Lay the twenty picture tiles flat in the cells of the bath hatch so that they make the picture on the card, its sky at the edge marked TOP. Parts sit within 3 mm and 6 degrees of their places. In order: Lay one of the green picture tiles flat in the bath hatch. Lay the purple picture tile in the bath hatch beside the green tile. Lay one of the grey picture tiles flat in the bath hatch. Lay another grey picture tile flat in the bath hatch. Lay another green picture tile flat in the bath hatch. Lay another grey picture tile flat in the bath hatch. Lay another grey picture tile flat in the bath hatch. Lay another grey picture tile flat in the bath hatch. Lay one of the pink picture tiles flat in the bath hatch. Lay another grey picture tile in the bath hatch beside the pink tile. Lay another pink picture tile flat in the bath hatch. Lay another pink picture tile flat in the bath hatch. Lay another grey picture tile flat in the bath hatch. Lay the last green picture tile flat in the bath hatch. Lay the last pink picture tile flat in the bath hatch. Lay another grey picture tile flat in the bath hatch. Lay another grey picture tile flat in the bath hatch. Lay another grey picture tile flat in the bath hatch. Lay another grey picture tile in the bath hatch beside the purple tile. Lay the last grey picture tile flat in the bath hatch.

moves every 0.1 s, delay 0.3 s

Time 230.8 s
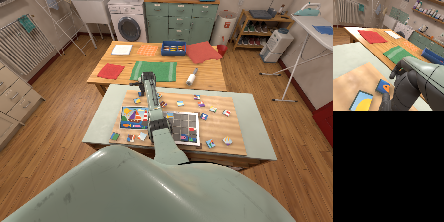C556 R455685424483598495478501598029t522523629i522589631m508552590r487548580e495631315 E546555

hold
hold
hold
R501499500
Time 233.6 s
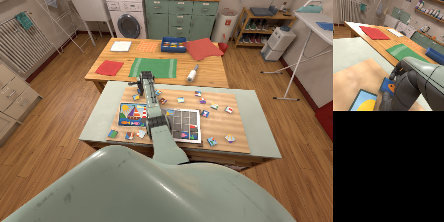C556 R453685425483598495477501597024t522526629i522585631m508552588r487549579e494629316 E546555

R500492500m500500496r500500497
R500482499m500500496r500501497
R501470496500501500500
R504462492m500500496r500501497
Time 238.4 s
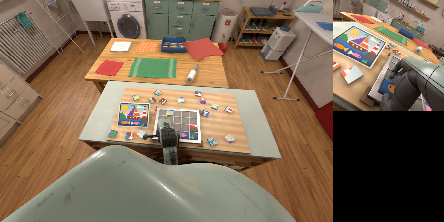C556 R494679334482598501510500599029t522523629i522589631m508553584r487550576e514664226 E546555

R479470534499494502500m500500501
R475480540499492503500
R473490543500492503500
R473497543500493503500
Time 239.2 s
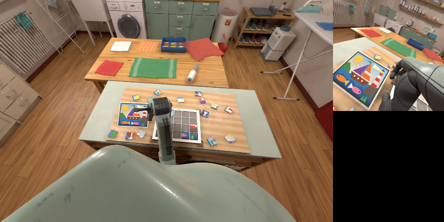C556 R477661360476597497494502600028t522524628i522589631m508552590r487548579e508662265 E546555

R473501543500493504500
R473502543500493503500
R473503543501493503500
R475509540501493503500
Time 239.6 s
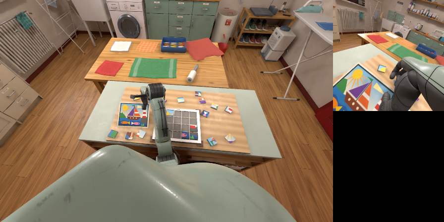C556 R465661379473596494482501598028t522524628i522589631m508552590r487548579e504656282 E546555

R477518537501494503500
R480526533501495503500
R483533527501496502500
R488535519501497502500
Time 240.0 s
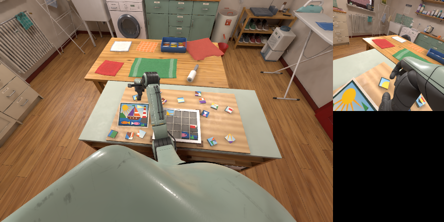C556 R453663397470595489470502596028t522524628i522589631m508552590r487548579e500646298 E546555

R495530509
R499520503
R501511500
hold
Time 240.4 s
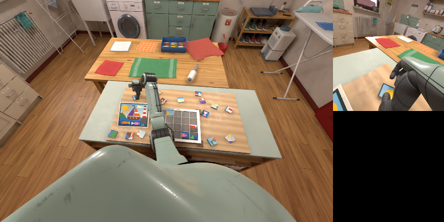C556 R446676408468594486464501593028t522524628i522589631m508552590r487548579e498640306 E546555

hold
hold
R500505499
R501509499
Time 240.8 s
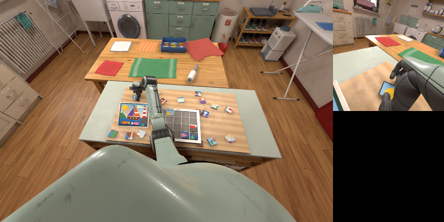C556 R446680408468594488465500593028t522524628i522589631m508552590r487548579e498640306 E546555

R501510499
R500507500t500502500i500499499
R500505500t500505500i500496499
Rt500508500i501492500
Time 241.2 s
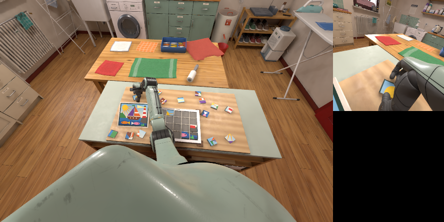C556 R446683408468594488465500594028t522524628i522589631m508552590r487548579e498641305 E546555

Rt500504500i501490500
R500500500t500499500i500499500
Rt501504498i501496497m500500498r500500498
Rt501509497i501494496m500499496r500500496
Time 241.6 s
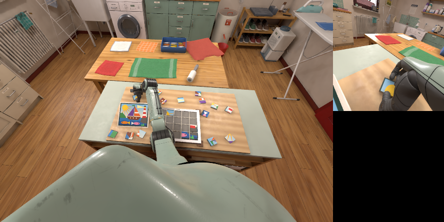C556 R446685408468594488465500594023t522527629i522586631m508552590r487548579e498641305 E546555

Rt501510497i501492497
Rt501510497i502490497m500500496r500500496
R500499500m500500496r500500497
R500492500m500500496r500500497
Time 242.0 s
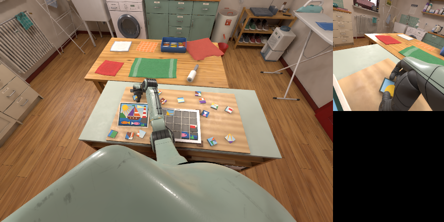C556 R446685408468594488465500594023t522527629i522586630m508552587r487548577e498641305 E546555

R500482499i501490497m500500496r500501497
R503470498500501499500
R508461495500502499500m500500496r500501497
R518459488500504500500
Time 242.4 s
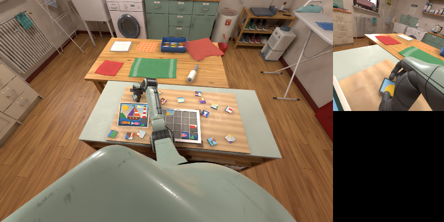C556 R446682408468594488465500594023t522527629i523586630m508552582r487548573e498641305 E546555

R527463482500507500500m500501497r500501497
R535472476499509500500
R539482473499509500500
R541492472499510500500m500501499r500502499
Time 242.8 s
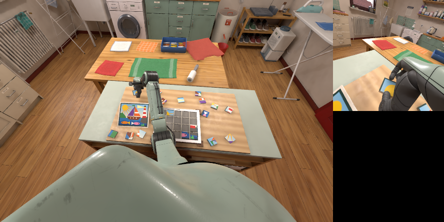C556 R452666404468594490470499595023t523527629i523586631m508552578r487550569e499642304 E546555

R540498471499510500500
R541502471499510500500
R541504471499510500500
R541512470499510500500
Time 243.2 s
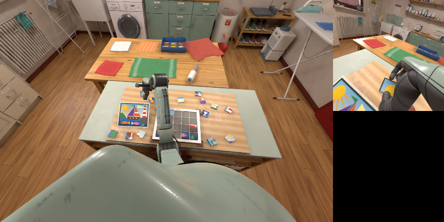C556 R469659393466594496485499599024t523527629i522586631m508553576r487551567e505649294 E546555

R540522470499510500500
R535530473499509500500
R529533479499507500500
R518529487499504499500
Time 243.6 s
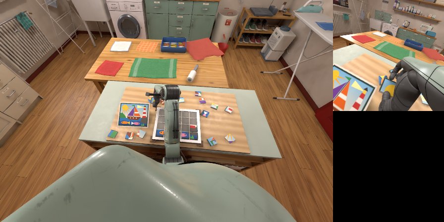C556 R486663380465594501501499600024t523527629i522586631m508554576r487552567e511657280 E546555

R508522494500502499500
R502512498
R500504499
hold
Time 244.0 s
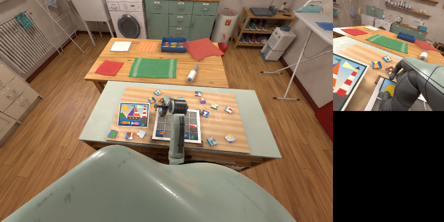C556 R497675372466594503509500600024t523527629i522586631m508554576r487552567e513662264 E546555

hold
R500504501499500500500
R500508501
R500508500
R500507500t500508498i501492497
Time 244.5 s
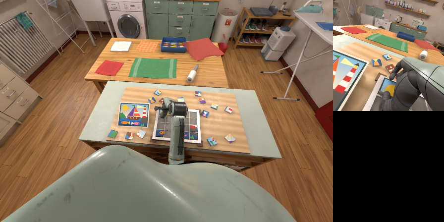C556 R497677372466594504510500600024t523527629i522586631m508554576r487552567e513663262 E546555

R500505500t500503499i500497499
R500503500t500499500i500501500
hold
Rt500499500i500502500
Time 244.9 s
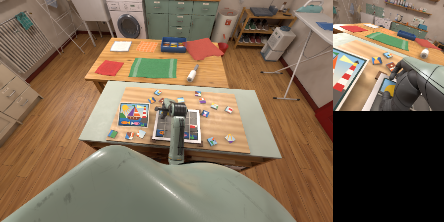C556 R497681372466594503510501600024t522527629i522586631m508554576r487552567e513663261 E546555

Rt500498500i500503500m500499502r500499502
Rt500498500m500499507r500498506
R500499500m500498509
R500497500m500499509r500499506
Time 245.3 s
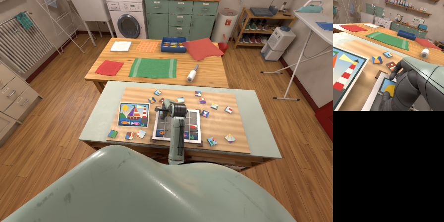C556 R497682372466594503510501600025t522526629i522587631m508554576r487552567e513663261 E546555

R500495501500499500500m500500506r500499506
R499492507500495499500m500501504r500499506
R497490516500491498500r500499504
R494490528500483496500
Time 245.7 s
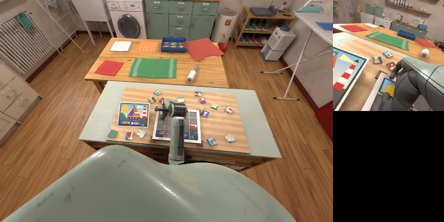C556 R497681372466594503510501600027t522524629i522589631m508552585r487550573e513663261 E546555

R491492538501476494500m500500501
R491494542501474494500
R491497541502474494500
R491499539503475494500
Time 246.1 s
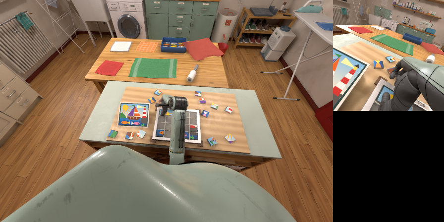C556 R496677379469595498494500600028t522524629i522589631m508552589r487549579e514660272 E546555

R491499536503477495500
R492499534504479496500
R493501530504482496500
R493502527504483497500
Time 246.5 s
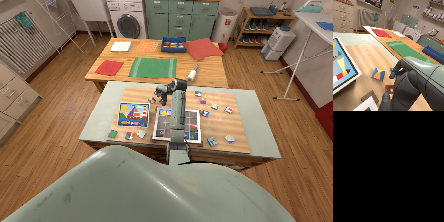C556 R492676397481598490456501590028t522524629i522589631m508552589r487549579e516648296 E546555

R494503525504484497500
R495504523503486498500
R495507520503487498500
R496507515503490498500
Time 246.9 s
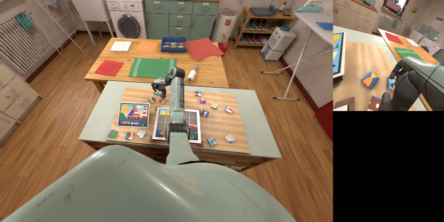C556 R489676410490599490431501573028t522524629i522589631m508552590r487549579e516634313 E546555

R498506508
R500504502501499500500
hold
hold
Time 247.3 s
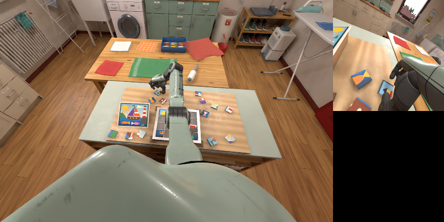C556 R487679419495600492418501557028t522524629i522589631m508552590r487549579e515620325 E546555

hold
hold
R500501500
Re500493500
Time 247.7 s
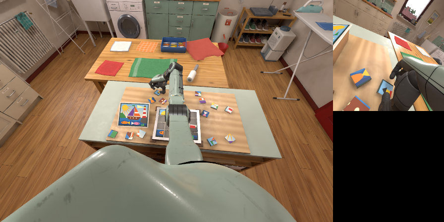C556 R487680420495600492418500557028t522524629i522589631m508552590r487549579e515619326 E546555

R500499500e500488501
Re500487501
hold
hold
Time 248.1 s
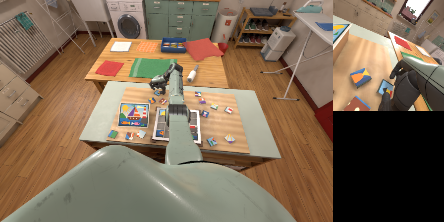C556 R487682420495600492418500557028t522524629i522589631m508552590r487549579e515620325 E546555

hold
hold
R500504500
R500508500
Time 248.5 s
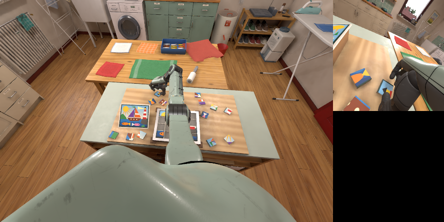C556 R487684420495600492418500557028t522524629i522589631m508552590r487549579e515619326 E546555

R500509500
R500507500501500500500t500502500i500498500
R500505499t500506500i500495500
Rt500509500i501491500
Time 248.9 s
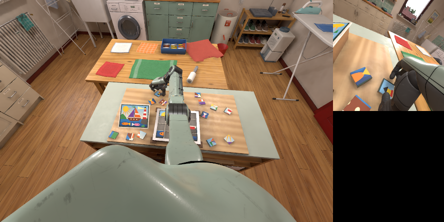C556 R487686420495600492418500557028t522524629i522589631m508552590r487549579e515618326 E546555

R500500500t500502500i501495500
Rt500500499i500498499
Rt500504498i501494497m500500497r500500498
Rt500509497i501491496m500500496r500500496
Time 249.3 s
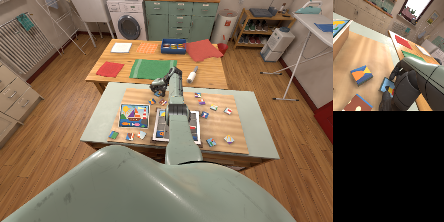C556 R487688420495600493418500557023t522527630i522586632m508552590r487549579e515619326 E546555

hold
Rt501511497i502489496m500500496r500500497
Rm500500496r500500497
R501496500m500500496r500500497
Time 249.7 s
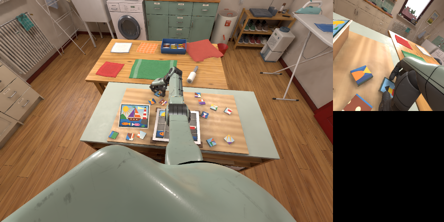C556 R487688420495600493418500557023t522526629i522585631m508552586r487549576e515619326 E546555

R501491500500501500500m500500496r500500497
R502485498500503500500i501490496m500500496r500501497
R504482496500505500500
R509485493500510500500m500501497r500501497
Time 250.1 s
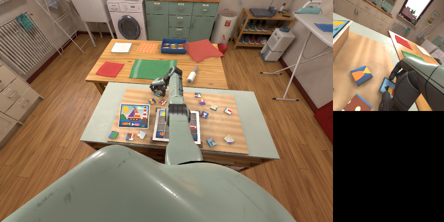C556 R487687420495600493418500557023t523526629i523585631m508553582r487549573e515619326 E546555

R513489491500515500500
R514492489500517500500
R517494487499520501500m500501499r499502499
R520497485499524501500
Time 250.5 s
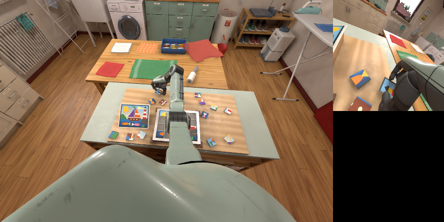C556 R490680418495600494425500566024t523526629i523585631m508553577r487550569e516626320 E546555

R522500483500526500500
R524500481500529499500
R526500479500531499500
R526500479500532500500
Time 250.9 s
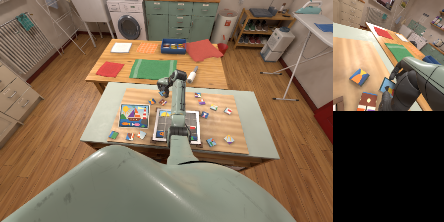C556 R498678412492600496451499587024t523526629i523585631m508554576r486552568e517639308 E546555

R526501479499532500500
R526501479499531499500
R526501478499531499500
R526501478499532499500
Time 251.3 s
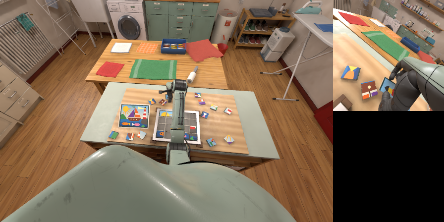C556 R510678403490600501497499600024t523526629i522585631m508554576r486552568e516650293 E546555

R526501478499532499500
R526501477499532499500
R526500477499532499500
R525501477499532499500
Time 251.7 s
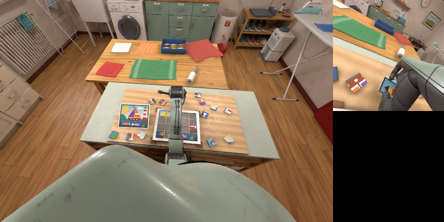C556 R521678393491600505545499589024t523526629i522585631m508554576r486552568e514656283 E546555

R525501477498532499500
R526501477498532499500
R525500477499531499500
R525501476499531500500
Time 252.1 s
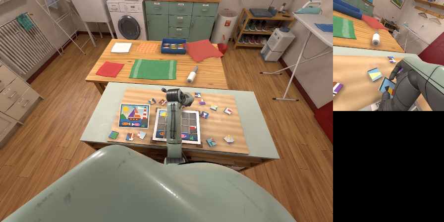C556 R533678383495600508582500557024t523526629i522585631m508554576r486552568e513658279 E546555

R523502477498530500500
R519504481498525500500
R513506487498518499500
R507506493498510499500
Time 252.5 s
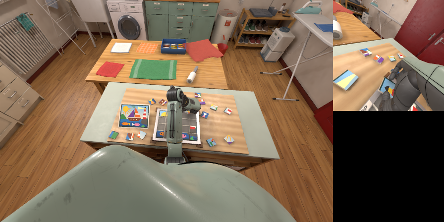C556 R544678372498599510599500513024t523526629i522585631m508554576r486552568e513657279 E546555

R503504498
hold
hold
R500500500500500500500
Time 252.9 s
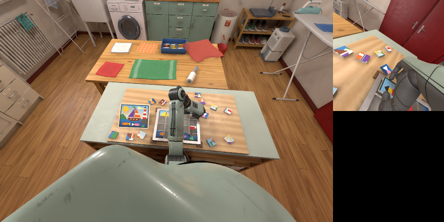C556 R549681367501600509599500490024t523526629i522585631m508554576r486552568e514657281 E546555

Re500497498
hold
hold
hold
hold
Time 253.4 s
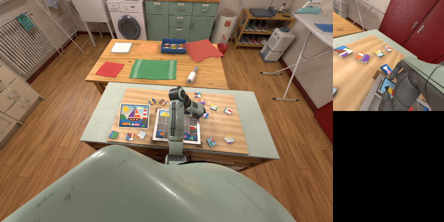C556 R549681367501600508599500490024t523526629i522585631m508554576r486552568e514657281 E546555

R500504500
R500508500500499500500
R500509500
R500507500t500509497i501492497
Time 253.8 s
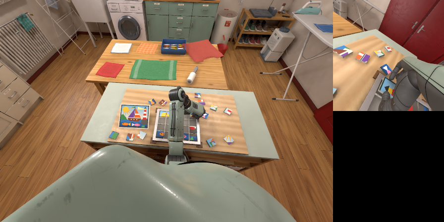C556 R549682367501600508599500490024t523526629i522585631m508554576r486552568e514657281 E546555

R500505500501500501500t500503499i500497499
Rt500499500i500501500
R500500500500500500500
Rt500498500i500501500
